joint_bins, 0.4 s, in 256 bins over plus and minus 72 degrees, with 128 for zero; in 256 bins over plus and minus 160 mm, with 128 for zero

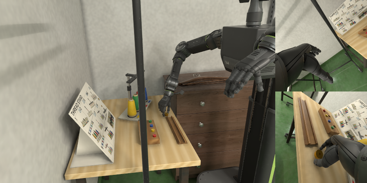R joints 60 63 -107 108 32 -21 38, 417 -215 13, 0 0 -100, 74 67 0, 23, tips 13 15 104, 13 64 106, 5 36 62, -8 34 56, -18 33 50. L joints 52 118 -40 126 100 -56 20, 370 422 397, 0 0 -100, -100 0 0, 81, tips 13 10 103, 18 -89 104, 3 -90 105, -11 -90 102, -24 -88 86. Torso joints 759. Base. Camera 725 894 605, -11 -93 -35, -99 14 -6

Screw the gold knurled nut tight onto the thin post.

128 128 128 128 128 128 128 41 128 134 128 128 122 129 128 128 128 128 128 128 128 128 128 128 128 128 128 128 128 128 255 128 128 128 128 128 128 128 128 128 128 128 128 128 128 128 128 128 128 128
